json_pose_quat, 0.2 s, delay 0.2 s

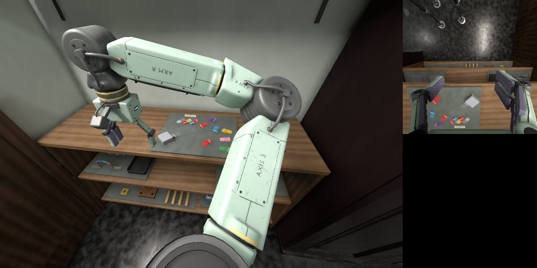R 559 175 220, 0 0 -100, 20 98 0, 101. Camera 240 -5 526, 75 -5 -67, -6 -100 0
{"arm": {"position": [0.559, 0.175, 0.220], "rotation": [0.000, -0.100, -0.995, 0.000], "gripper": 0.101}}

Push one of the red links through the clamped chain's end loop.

{"arm": {"position": [0.617, 0.135, 0.203], "rotation": [0.002, -0.441, -0.897, 0.000], "gripper": 0.043}}
